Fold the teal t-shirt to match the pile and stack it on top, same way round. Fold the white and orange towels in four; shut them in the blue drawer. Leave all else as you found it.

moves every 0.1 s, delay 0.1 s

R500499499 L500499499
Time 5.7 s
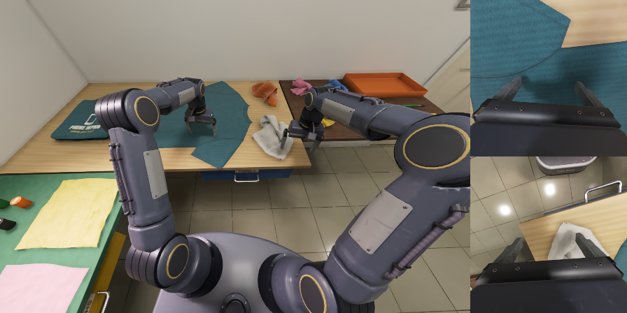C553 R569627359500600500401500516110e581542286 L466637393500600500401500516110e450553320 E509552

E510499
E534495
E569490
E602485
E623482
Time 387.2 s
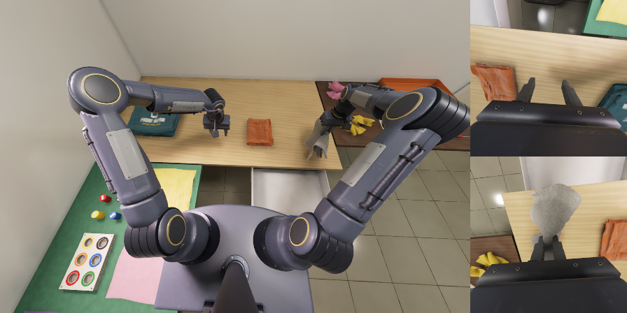C561 R614657371500600500400500504015e598559307 L486656371500599514400500504054e433558320 E503560

R491495478
R491496478
R491496477
R492498477
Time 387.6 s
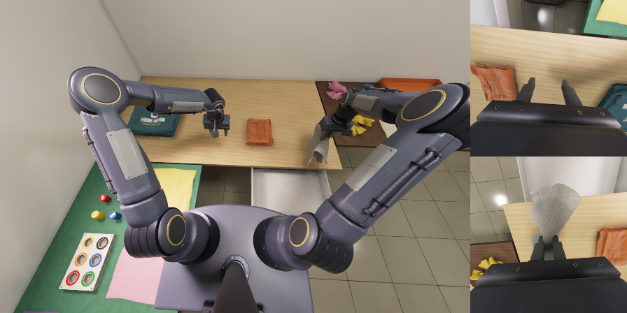C561 R610655363500600500400500504015e597552300 L486656371500599514400500504054e433558320 E503560

R492498477
R491499477
R491499477
R492500476
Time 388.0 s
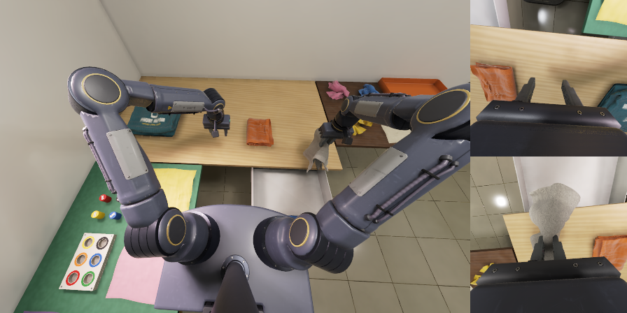C561 R607655353500600500400500504015e596548294 L486656371500599514400500504054e433558320 E503560

R492500476
R492501476
R492502476
R492503475
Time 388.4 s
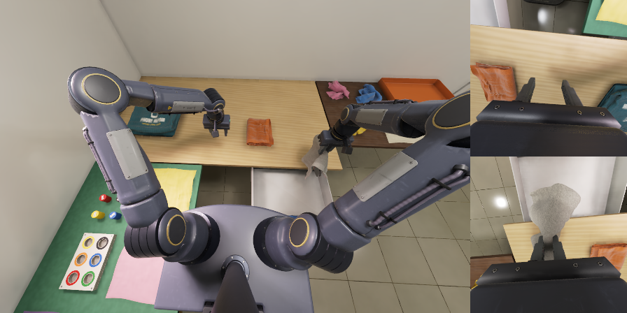C561 R604656344500600500400500504015e595544288 L486656371500599514400500504054e433558320 E503560

R492503475
R492504475
R492505475
R492506474
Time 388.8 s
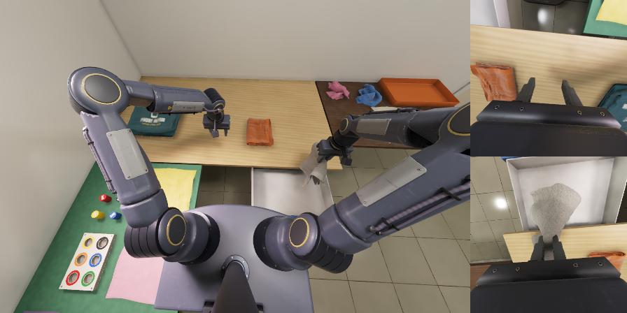C561 R601658334500600499400500504015e594541283 L486656371500599514400500504054e433558320 E503560

R493506474
R493507474
R493507475
R493508474
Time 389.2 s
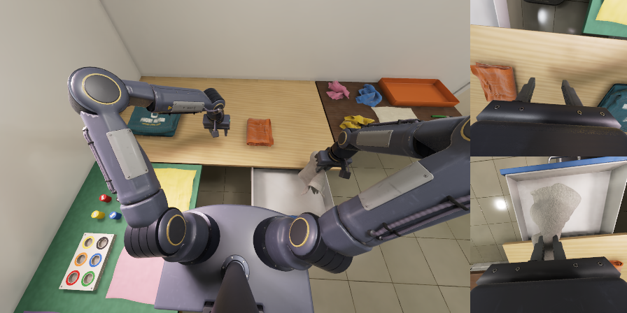C561 R598661322500600500400500504015e593538277 L486656371500599514400500504054e433558320 E503560

R493508475
R495505484
R498501493
hold
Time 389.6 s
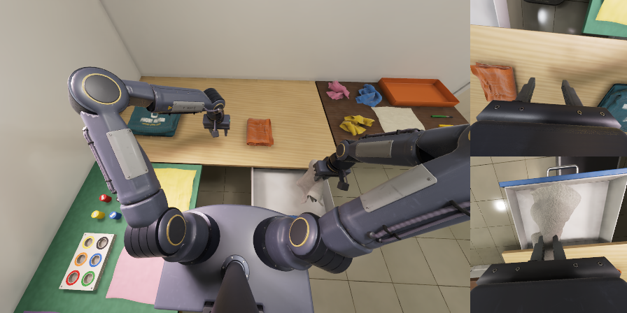C561 R596664316500600499400500504015e593538276 L486656371500599514400500504054e433558320 E503560

hold
hold
hold
hold
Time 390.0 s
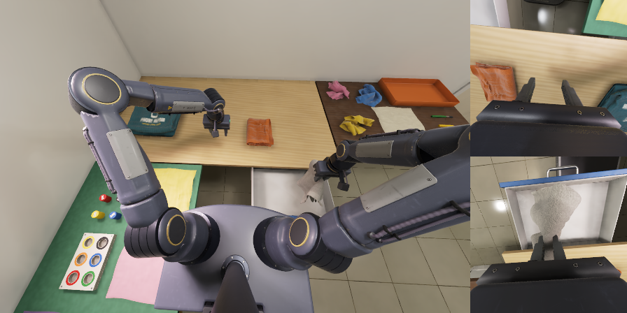C561 R596663316500600499400500504015e593538275 L486656371500599514400500504054e433558320 E503560

hold
hold
hold
hold
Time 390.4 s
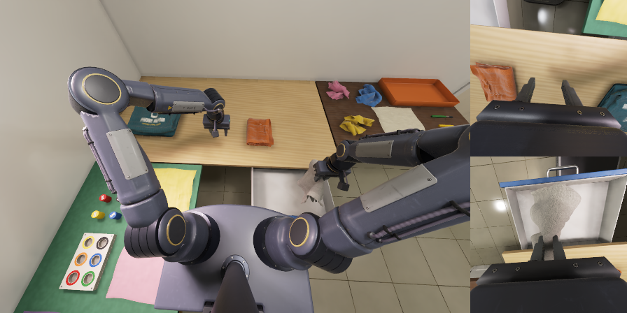C561 R596663316500600499400500504015e593538275 L486656371500599514400500504054e433558320 E503560

hold
hold
hold
hold
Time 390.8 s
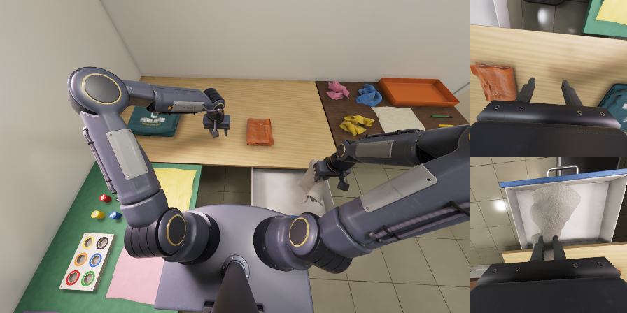C561 R596663316500600499400500504015e593538275 L486656371500599514400500504054e433558320 E503560

hold
hold
hold
hold
hold
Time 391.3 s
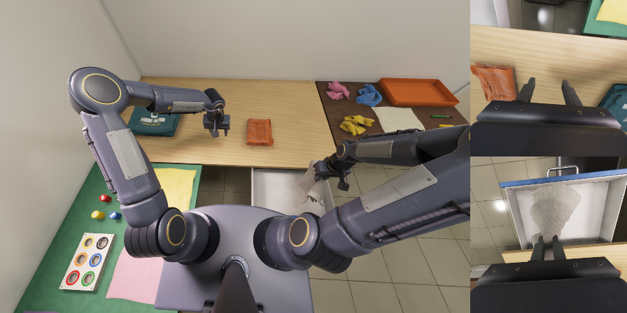C561 R596663316500600499400500504015e593538275 L486656371500599514400500504054e433558320 E503560

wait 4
R505512499
R510525499
R511532499
R508530499
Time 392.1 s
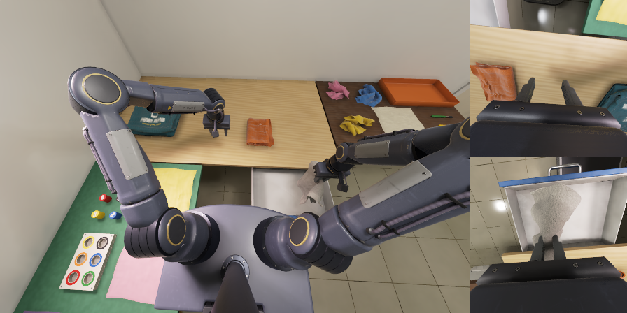C561 R598668316500600499400500504015e595540280 L486656371501599514400500504054e433558320 E503560

R505527499
R503524499
R502523499
R500521499
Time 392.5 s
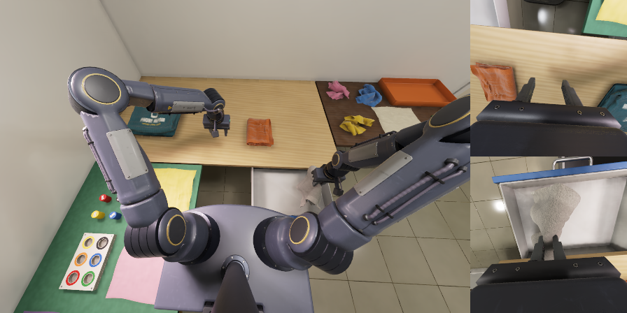C561 R601680316500600499400500504015e599547291 L486656371500599514400500504054e433558320 E503560

R497518499501500499500
R494517500501500497500
R490516500500500496500
R486515500
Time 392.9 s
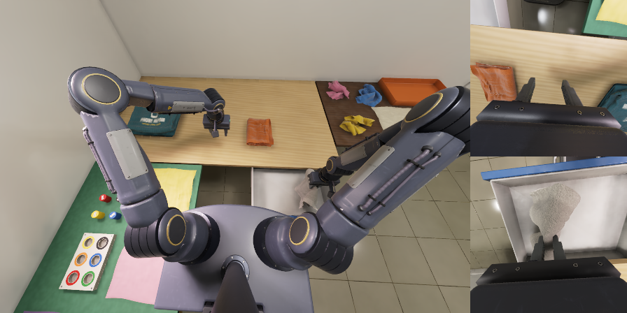C561 R600689316501600500400501504015e598553301 L486656371500599514400500504054e433558320 E503560

R484512500500500497500
R485510499500500496500
R484508500500500496500
R483507500500500497500
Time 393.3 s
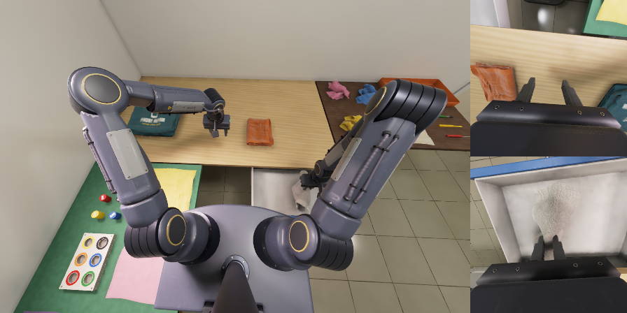C561 R594695316506600500400506504015e586558313 L486656371500599514400500504054e433558320 E503560

R482505500500500496500
R482504500500500496500
R482504500500500496500
R481504500500500496500
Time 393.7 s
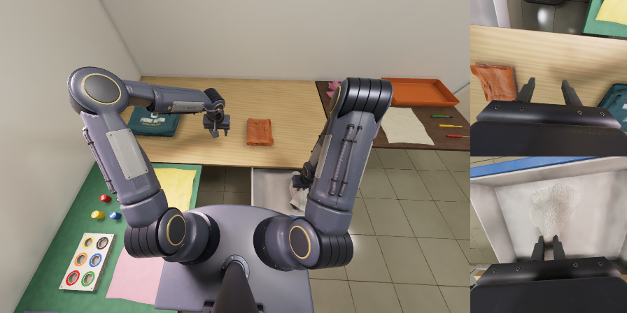C561 R588697316511599499401511504015e571561321 L486656371500599514400500504054e433558320 E503560

R481504500500500496500
R481505500500500497500
R481506500500500497500
R481506500500500497500
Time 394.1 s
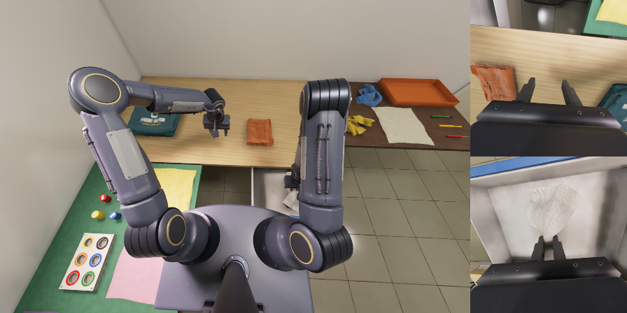C561 R580699316517599499402517504015e555565325 L486656371500599514400500504054e434558320 E503560

R481507500500500497500
R481507500500500497500
R481508501500500497500
R482508500499500497500
